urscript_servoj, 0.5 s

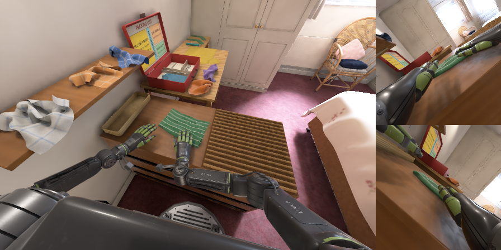R joints 40 0 -97 78 -29 -73 102, 446 133 662, 49 13 -86, 86 11 50, 29, tips 56 104 74, 27 143 96, 4 154 102, -18 145 98, -40 123 85. L joints -20 59 -14 105 54 0 -2, 420 314 702, 46 -23 -86, -82 28 -51, 30, tips 55 -104 74, 27 -143 97, 4 -153 102, -18 -144 98, -40 -123 85. Torso joints 350. Base. Head 12 50. Camera 96 19 1314, 63 13 -77, 21 -98 0
servoj([0.6948, 0.0035, -1.7008, 1.3681, -0.5094, -1.2793, 1.7755]) # right
rq_move(177) # right
set_thumb([0.056, 0.104, 0.074]) # right
set_index([0.027, 0.143, 0.096]) # right
set_middle([0.004, 0.154, 0.102]) # right
set_ring([-0.018, 0.145, 0.098]) # right
set_little([-0.040, 0.123, 0.085]) # right
servoj([-0.3511, 1.0225, -0.2506, 1.8392, 0.9377, 0.0004, -0.0320]) # left
rq_move(176) # left
set_thumb([0.055, -0.104, 0.074]) # left
set_index([0.027, -0.143, 0.097]) # left
set_middle([0.004, -0.153, 0.102]) # left
set_ring([-0.018, -0.144, 0.098]) # left
set_little([-0.040, -0.123, 0.085]) # left
set_torso([0.350])
set_base([0.000, 0.000, 0.0000])
set_head([0.2083, 0.8722])

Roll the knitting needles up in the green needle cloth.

servoj([0.6871, -0.0240, -1.7254, 1.2729, -0.5260, -1.2323, 1.8347]) # right
set_thumb([0.055, 0.104, 0.074]) # right
set_ring([-0.018, 0.144, 0.098]) # right
set_little([-0.040, 0.122, 0.085]) # right
servoj([-0.3503, 1.0517, -0.2639, 1.8318, 0.9486, 0.0245, -0.0188]) # left
set_thumb([0.056, -0.104, 0.073]) # left
set_index([0.026, -0.143, 0.096]) # left
set_little([-0.039, -0.122, 0.085]) # left
set_base([0.000, 0.000, 0.0002])
set_head([0.2061, 0.8725])
